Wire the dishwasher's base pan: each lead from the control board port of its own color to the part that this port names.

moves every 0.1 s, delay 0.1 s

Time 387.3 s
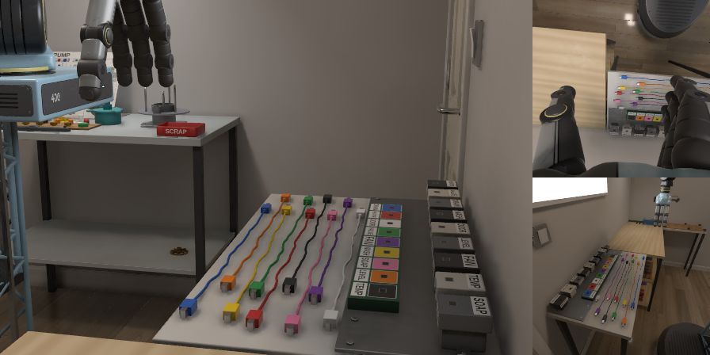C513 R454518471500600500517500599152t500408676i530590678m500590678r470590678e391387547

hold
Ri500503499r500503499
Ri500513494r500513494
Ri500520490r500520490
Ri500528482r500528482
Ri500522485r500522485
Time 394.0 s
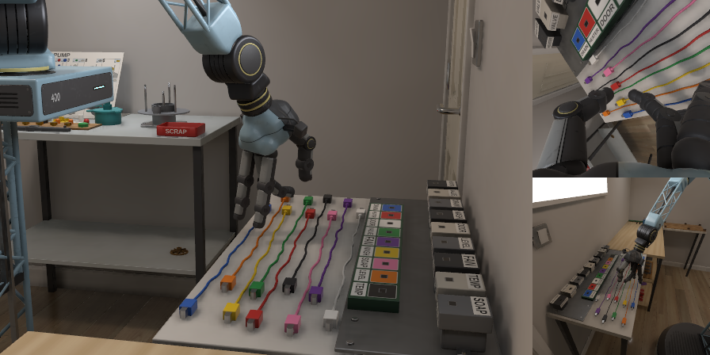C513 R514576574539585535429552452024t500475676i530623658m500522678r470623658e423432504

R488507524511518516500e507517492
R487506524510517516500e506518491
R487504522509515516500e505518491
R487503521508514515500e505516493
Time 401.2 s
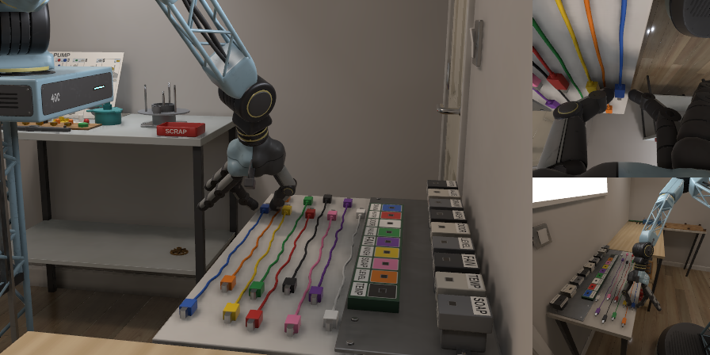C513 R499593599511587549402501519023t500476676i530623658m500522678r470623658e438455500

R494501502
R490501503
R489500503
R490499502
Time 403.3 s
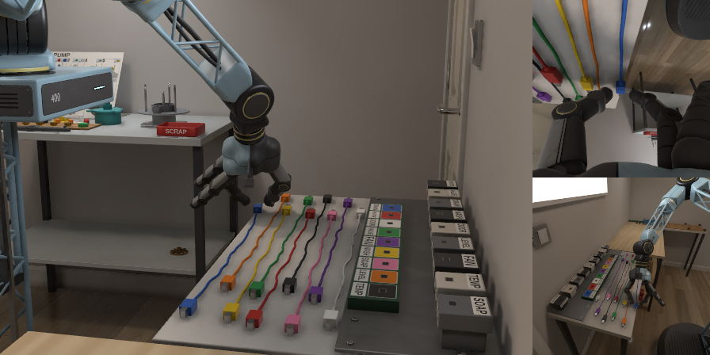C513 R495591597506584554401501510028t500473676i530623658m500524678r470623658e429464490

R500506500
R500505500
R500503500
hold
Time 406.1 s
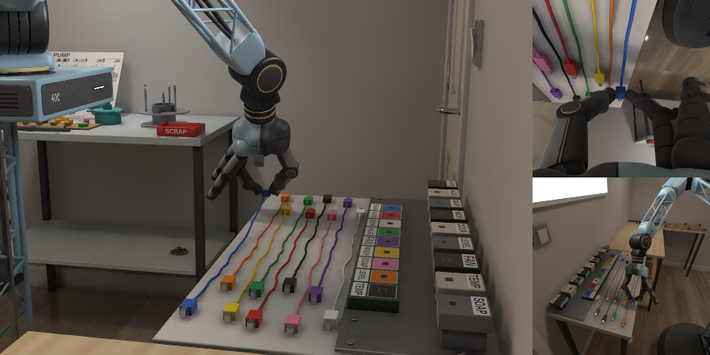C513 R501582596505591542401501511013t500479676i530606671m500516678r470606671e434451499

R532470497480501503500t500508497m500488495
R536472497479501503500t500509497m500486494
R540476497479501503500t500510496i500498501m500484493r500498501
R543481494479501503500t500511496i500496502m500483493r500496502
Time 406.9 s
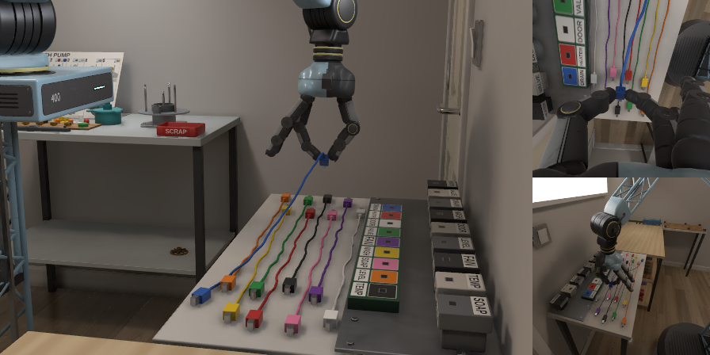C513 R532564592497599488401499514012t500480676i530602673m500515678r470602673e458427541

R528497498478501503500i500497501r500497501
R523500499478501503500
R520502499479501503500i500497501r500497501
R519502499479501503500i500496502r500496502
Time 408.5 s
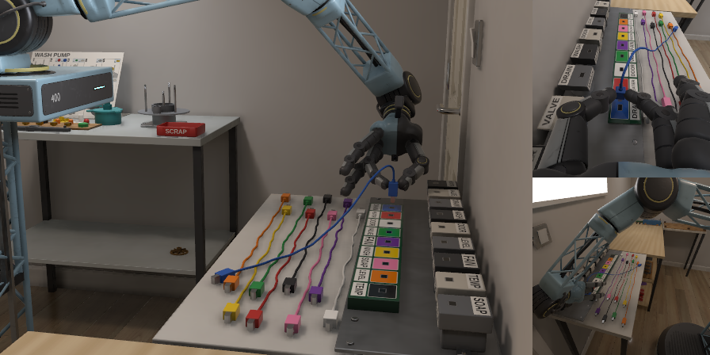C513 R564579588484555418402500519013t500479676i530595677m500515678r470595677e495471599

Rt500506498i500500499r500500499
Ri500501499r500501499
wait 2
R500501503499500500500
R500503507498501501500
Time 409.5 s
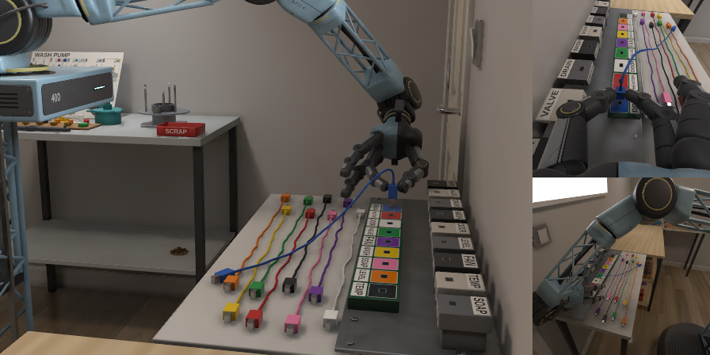C513 R565581591483553417402499520013t500479676i530594676m500515678r470594676e496475603

hold
R499500499
hold
hold
hold
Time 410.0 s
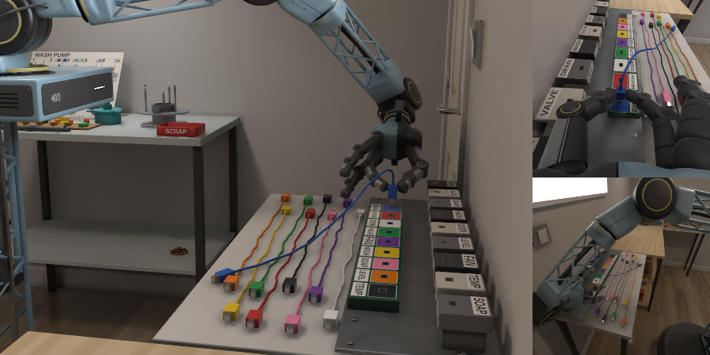C513 R565581591483552417402499520013t500479676i530594676m500515678r470594676e496476603

R500501501498499500500
R500503502497499500500
R500505502497499500500
R500506499498499500500
R499505498
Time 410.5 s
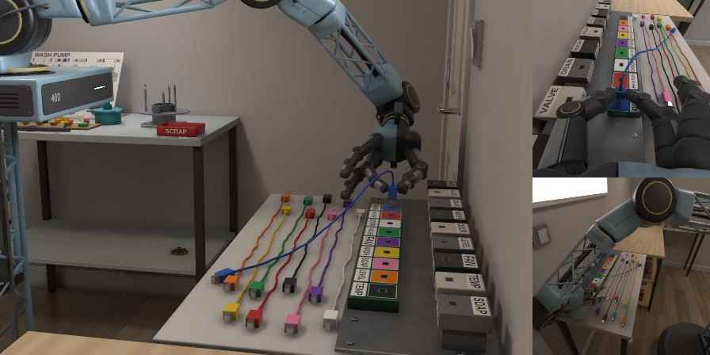C513 R565582592483550415402500519013t500479676i530594676m500515678r470594676e496478605

R499503499
hold
R500500499
R500500499
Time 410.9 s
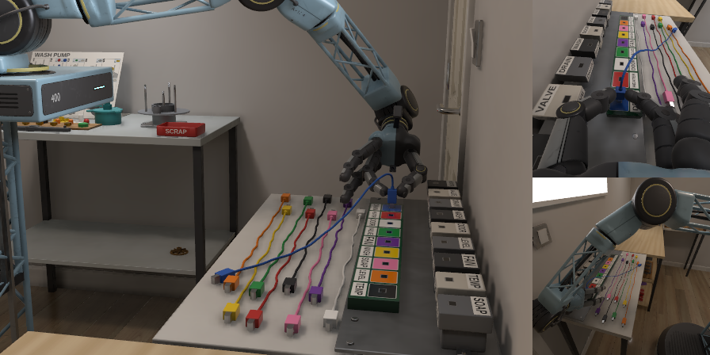C513 R565584591484549414402500518013t500479676i530594676m500515678r470594676e497479605

hold
hold
hold
R500501499
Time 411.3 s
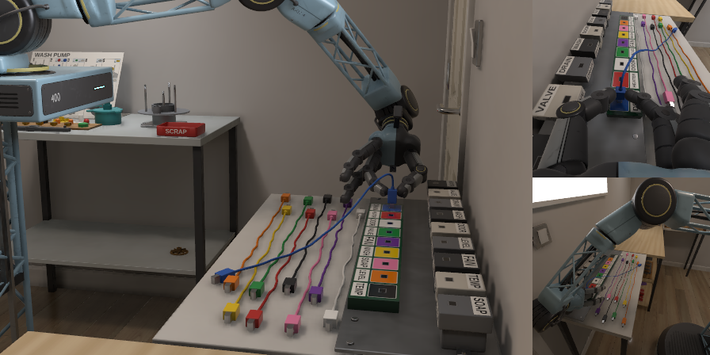C513 R565584591484549414402500518013t500479676i530594676m500515678r470594676e497479605

hold
R500502499
Ri500501500r500501500
R499502499t500507498m500488496
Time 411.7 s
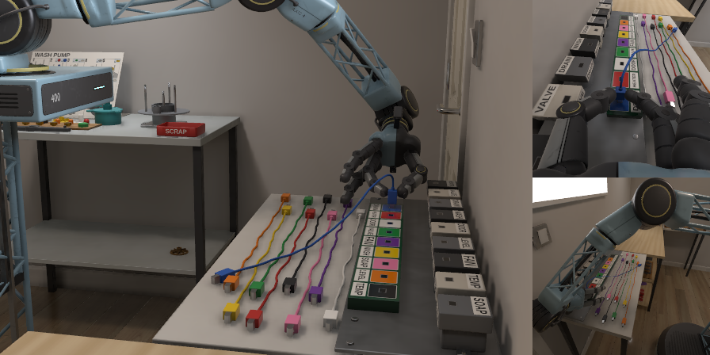C513 R565584591484549414402500518013t500479676i530594676m500515678r470594676e497479605

Rt500508497m500487494
Rt500509497m500485494
Rt500511496i500499500m500483493r500499500
R500500499t500512496m500482492
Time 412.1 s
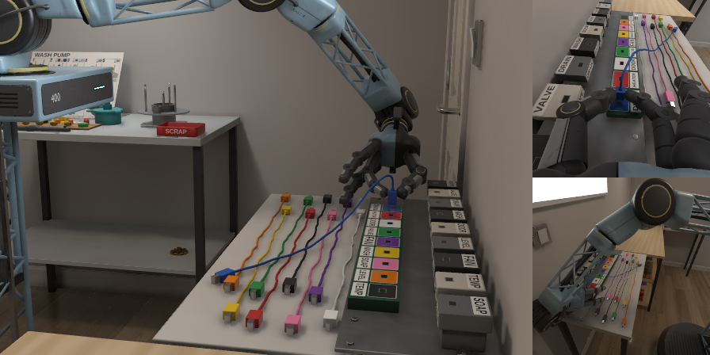C513 R565584591484549414402500518013t500479676i530595676m500515678r470595676e497479605

Rm500481492
hold
Rt500511496m500483493
Rt500514495i500501500m500478490r500501500
R500501500t500513495m500480491
R500502500t500508497i500499501m500487495r500499501
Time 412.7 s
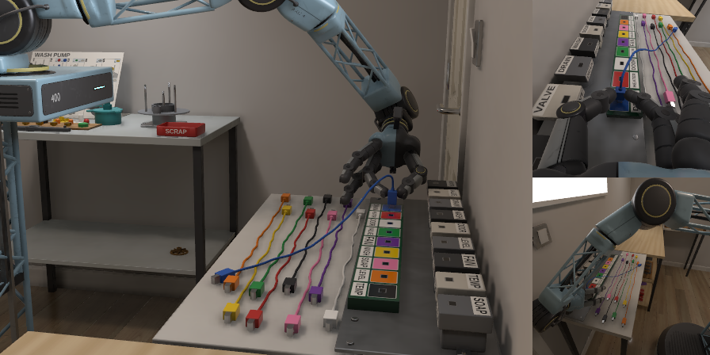C513 R565584591484549414402500518012t500480676i530595676m500515678r470595676e497479605

R499503499t500509497i500499501m500485494r500499501
R499505498t500511496m500482492
Rt500513495m500479491
R500504499t500515494m500477489
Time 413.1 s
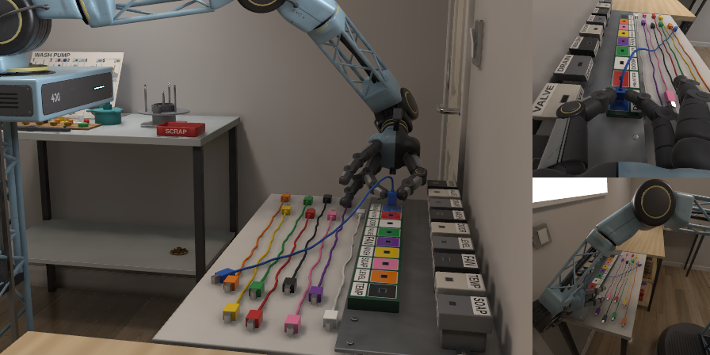C513 R565585591484549414402500518012t500479676i530595677m500515677r470595677e497479605

R500504499t500517493m500474488
Rt500519492m500472486
hold
R499503498
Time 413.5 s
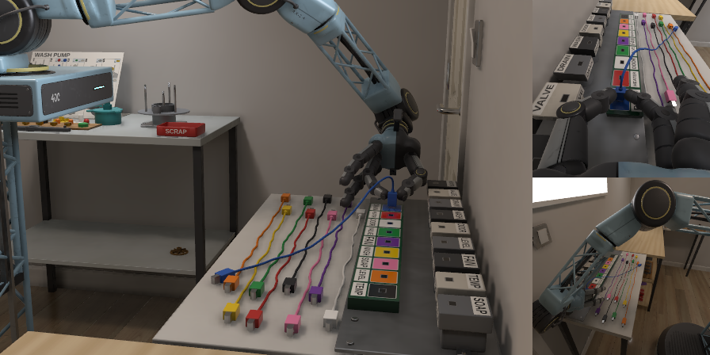C513 R565585591484549414402500518011t500480675i530594677m500515677r470594677e497480605

Rt500518493
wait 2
Rt500509497m500485494
Rt500500499m500499500
Rt500499500m500501500
hold
Rt500499500
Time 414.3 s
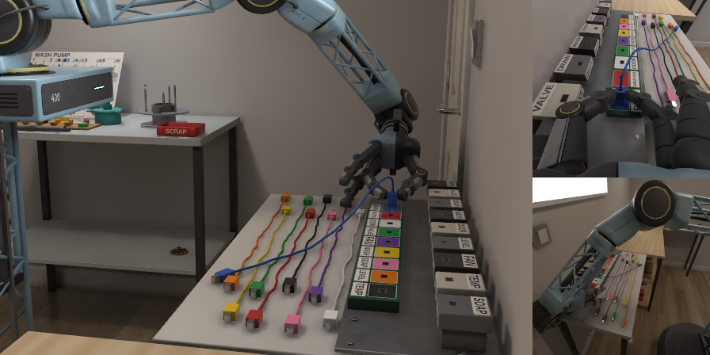C513 R565585591484549414402500518014t500479675i530594677m500516678r470594677e497480605

Rm500501500
Rt500497500m500502500
Rt500497500m500503500
hold
Rt500499500i500511494m500503500r500511494
Rt500501500i500517491r500517491
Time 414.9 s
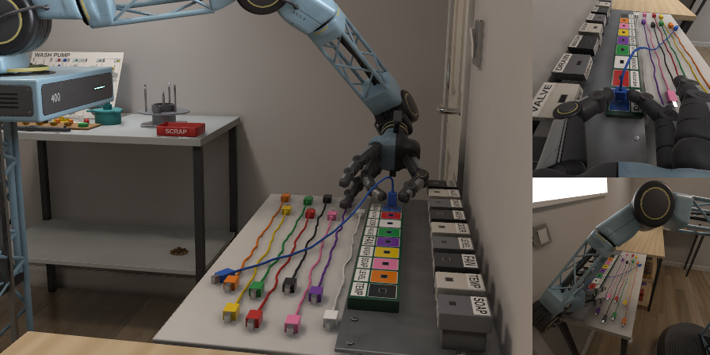C513 R564586591484549414402500518021t500475676i530595677m500520678r470595677e497480605

R500498498502501500500i500519489r500519489
R500497497503501499500t500501500i500517488m500501500r500517488
R501497496503501498500i500513490r500513490
R501498498i500510492r500511492
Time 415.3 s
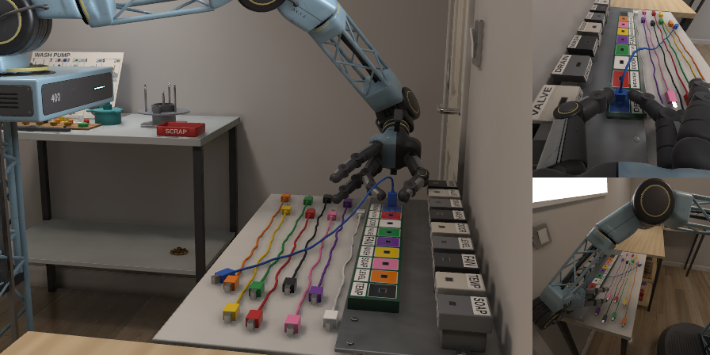C513 R564586590483551416402500519022t500476676i530613666m500521678r470613666e497479604

R500499499501500500500i500507495
R500499500501500500500r500503497
hold
R500500500r500502498
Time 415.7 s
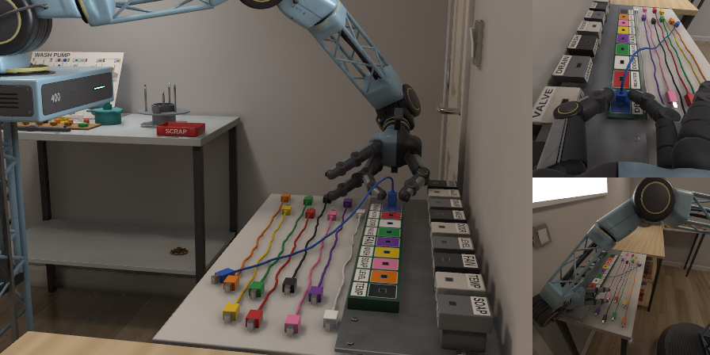C513 R565585589484553417402500519022t500476676i530624657m500522678r470623658e497478602

Ri500502498r500505496
Rr500505496
hold
hold
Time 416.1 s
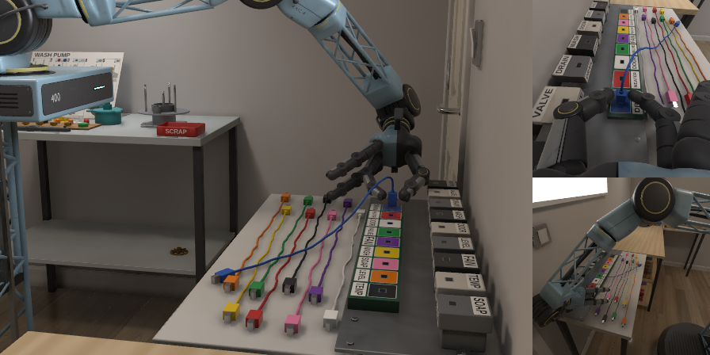C513 R565585589484553417402500520022t500476676i530623659m500522678r470624657e497478602

Rt500503500i500502498m500497500
Rt500504500m500496500r500501499
Rt500504500m500496500
Rt500504500m500496500
Rt500504500m500501500
Rt500510496i500501499m500483493r500499500
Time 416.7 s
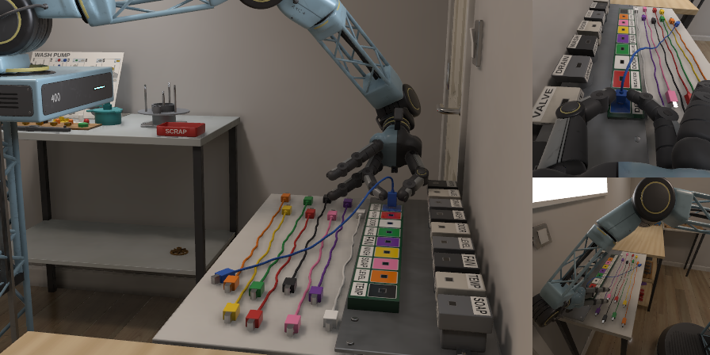C513 R565585589484553417402500520016t500479676i530622659m500519678r470623658e497478602

Rt500521490i500498502m500466482r500496503
Rt500530484i500494505m500454471r500493506
R500500500i500492506m500456472r500493505
R500501499i500491506m500455473r500495504
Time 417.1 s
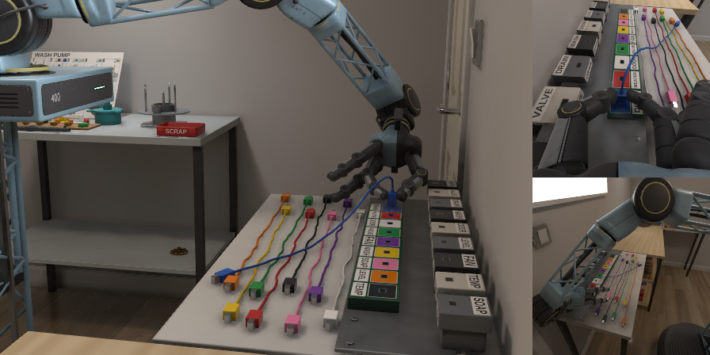C513 R565585589484553417402500520011t500482675i530619662m500516677r470616664e497478602

R500503499i500494504r500495503
R500506499i500498501r500493504
R500508499r500496503
R499510498
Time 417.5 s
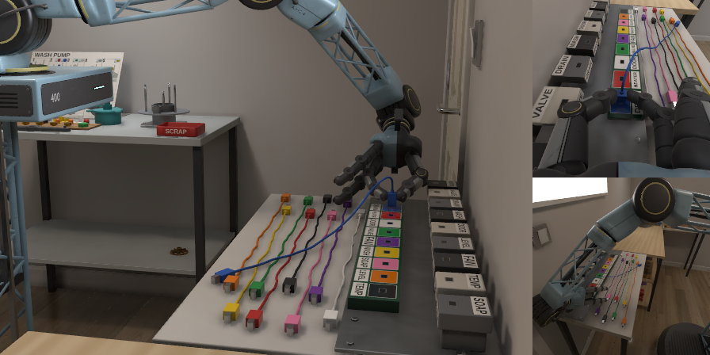C513 R565586589484553417402501520011t500483674i530605672m500517677r470607671e497478602

R499509498
R499510498i500504497r500503498
hold
hold
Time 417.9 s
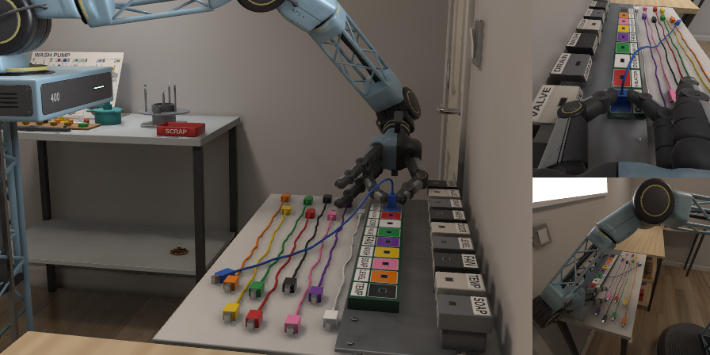C513 R565587589484553417402501520011t500483674i530603673m500517677r470607671e497479603

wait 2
R499508498
R499506499
R500503499
R500500500
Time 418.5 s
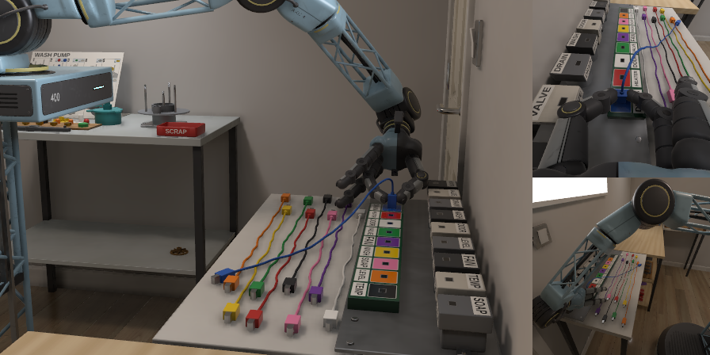C513 R565587589484553417402501520011t500483674i530601674m500517677r470606671e497479603

R500499500
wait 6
Rt500515494i500503498m500475489r500501499
R500499500t500499500i500501500m500499500r500501500
Rm500500501
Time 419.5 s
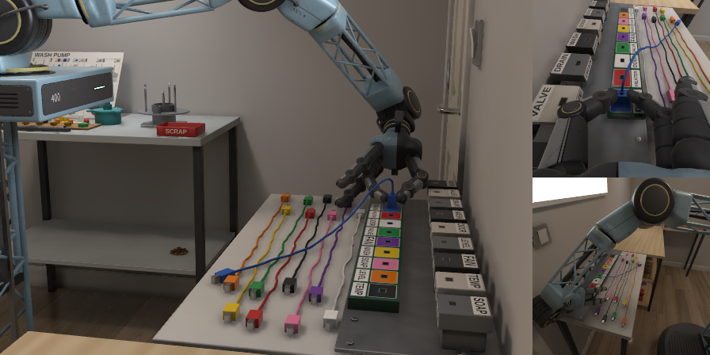C513 R565586589483553417402500520011t500483674i530601674m500517677r470606672e497479602

Rm500500499r500502499
Rt500500499m500500499
R500500500t500499499m500501499
Rt500495500i500505497m500504500r500504498
Rt500493501i500513491m500505500r500510492
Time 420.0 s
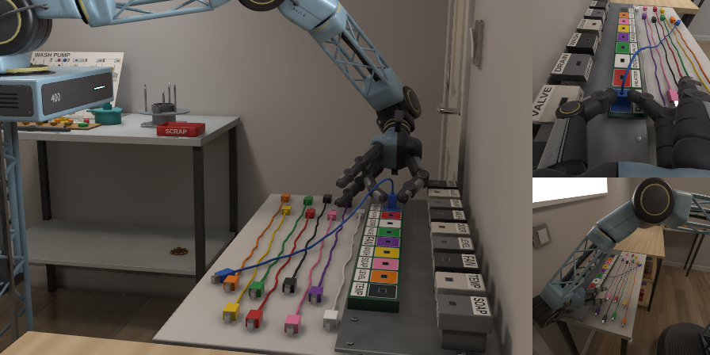C513 R565586589484553417402500520016t500480675i530602674m500520677r470607671e497479602

Ri500515489r500513490
Ri500511492r500509493
R500499501i500511491m500501501r500508494
R500497502i500509493r500505496
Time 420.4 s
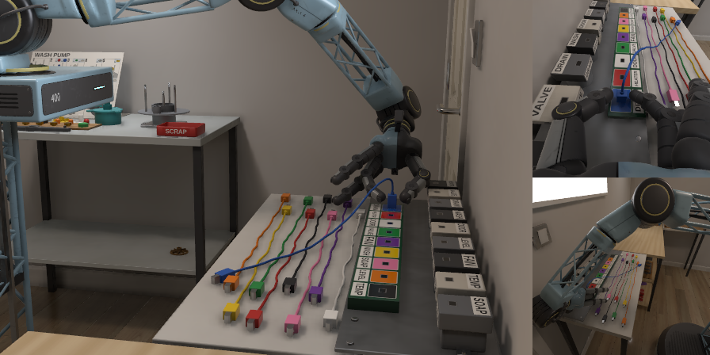C513 R565586590484553417402500520026t500474675i530614666m500524677r470614666e497479602

R501493505i500507494r500505496
R502488509r500505496
R503480513r500505495
R503471514
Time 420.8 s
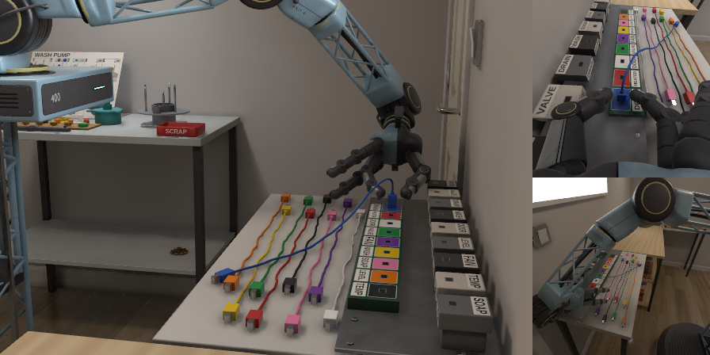C513 R565583592484553417402501520028t500473675i530624658m500525678r470621661e496477603

R501463510r500504496
R498458504500501500500
R493461495501502500500
R485468484501504499500
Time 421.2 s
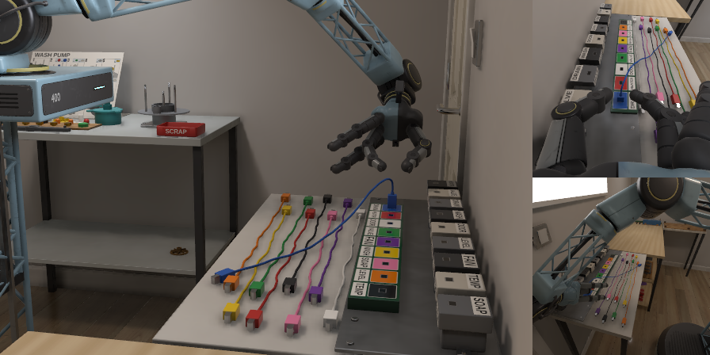C513 R566569596484553417402501520028t500473675i530624657m500525678r470621661e494468605

R476478473502505499500
R469488464503507498500r500505496
R464495459504508498500
R462498457504509498500e485473457
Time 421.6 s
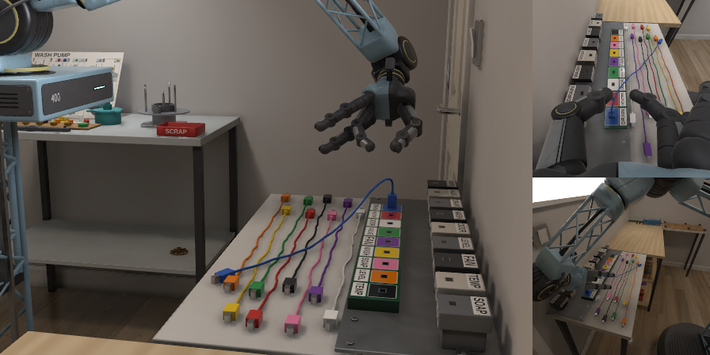C513 R557560586480556420403502526028t500473675i530624657m500525678r470621660e490454594

R462499457504509498500r500501499
R462500456505509498500
R461500456505509498500
R461499456504509498500
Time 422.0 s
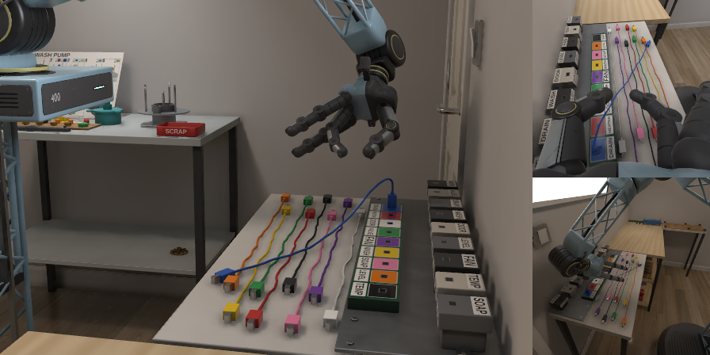C513 R541559568473561426407504537028t500473675i530624657m500525678r470625657e483442577

R461499457504508498500
R462499457505508498500
R462499456505509498500
R462499456504509498500
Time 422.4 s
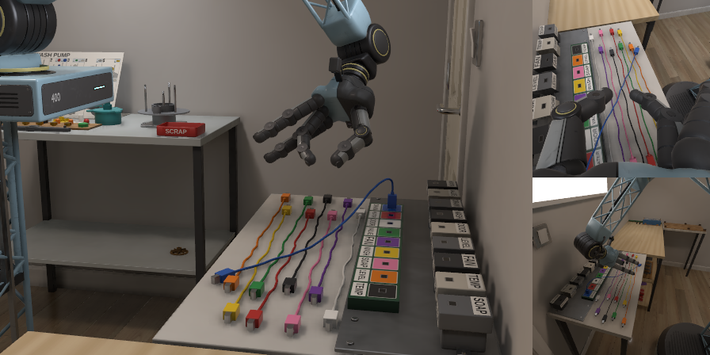C513 R527559553468566432411505546028t500473675i530624657m500525678r470625657e473432563

R461499457504508499500
R461499457504508498500e471484469
R462502457504508498500
R464506459504508498500
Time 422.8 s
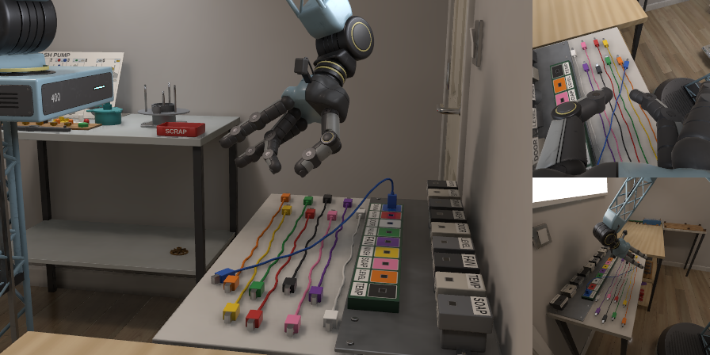C513 R511559535463571440417504556028t500473675i530624657m500525678r470625657e461424551

R467515463505508498500
R471524467505509498500
R475533471504508498500
R480540477503507498500
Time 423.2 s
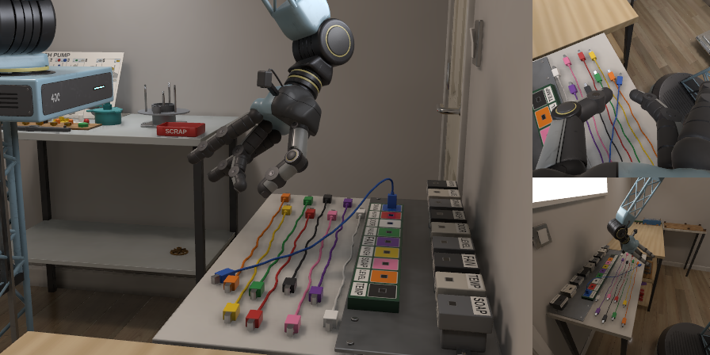C513 R495565517458576450426503567028t500473675i530624657m500525678r470625657e453422539

R485540484502505498500
R490534489502503499500e505522482
R495525494
R498517498
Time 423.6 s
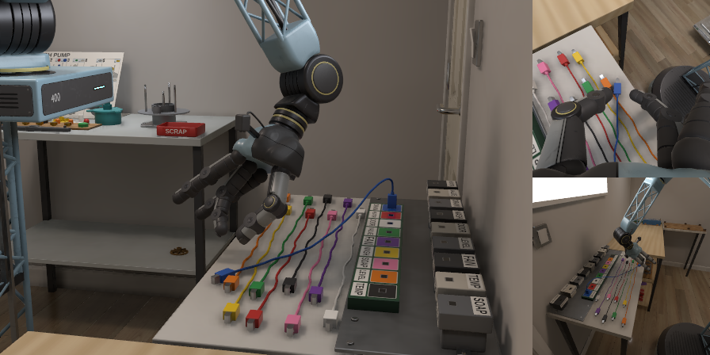C513 R488581509456578457431502573028t500473675i530624657m500525678r470625657e454431531

R500509500500500499500
hold
hold
hold
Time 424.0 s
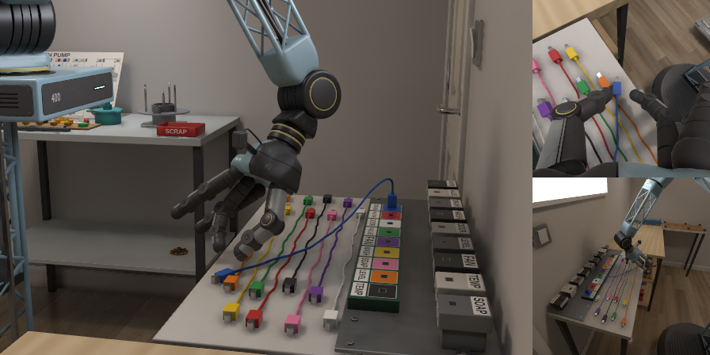C513 R488586508456579457432502573028t500473675i530624657m500525678r470625657e455434529

hold
hold
R498504499498499502500
R496509498496498504500
R495513497495497504500
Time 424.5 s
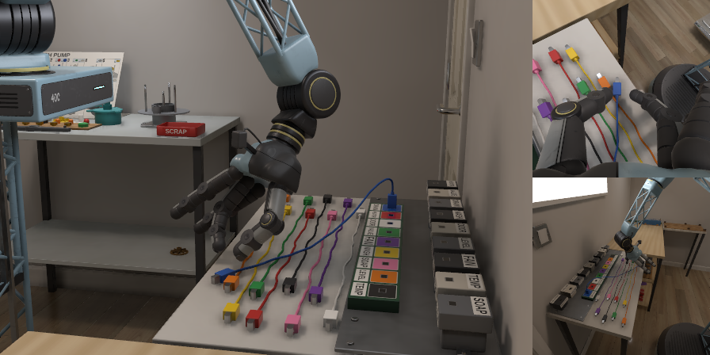C513 R487586508456578456431502573028t500473675i530624657m500525678r470625657e456435529

R495514497496497503500
R495510499498498502500
R497506501
R496502504
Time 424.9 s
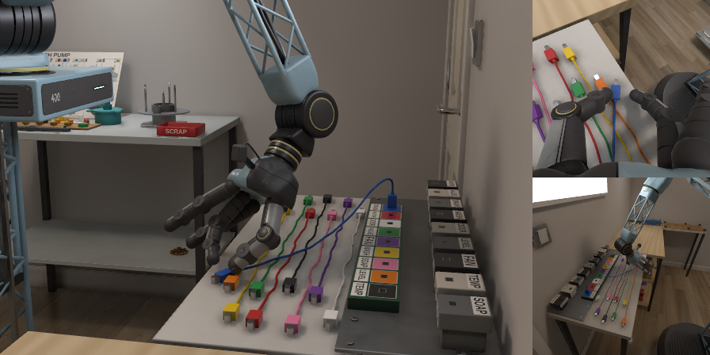C513 R485591507454574451429502570028t500473675i530624657m500525678r470625657e461440531

R494501506
hold
R498501502
R500503500t500500501
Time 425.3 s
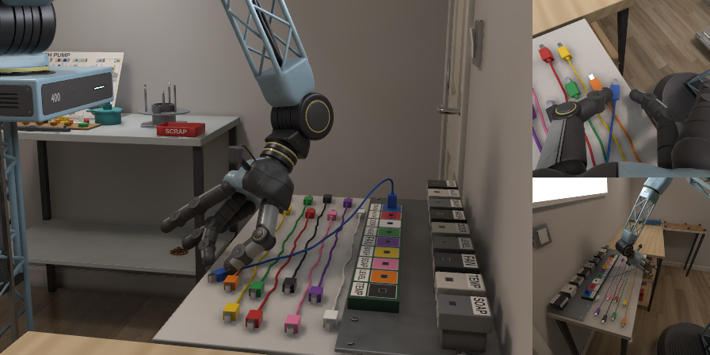C513 R484592508454574451429502570028t500473675i530624657m500525678r470625657e461440531

R501504500
R501506500
R500508500
R499508500
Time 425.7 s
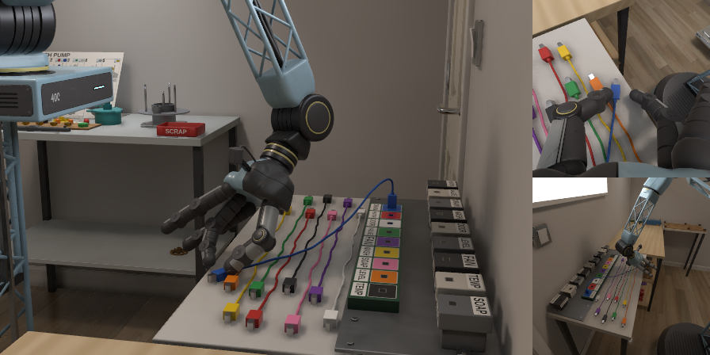C513 R484592508454573450429503570027t500474676i530624657m500525678r470625657e462440531

R499509501
R499509501501500501500
Rt500498502
Rt500499501
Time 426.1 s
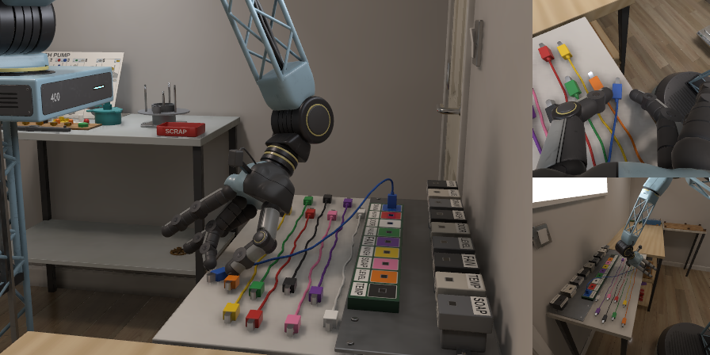C513 R484594508454573450429503570028t500473676i530624657m500524678r470625657e463441532

hold
hold
hold
hold
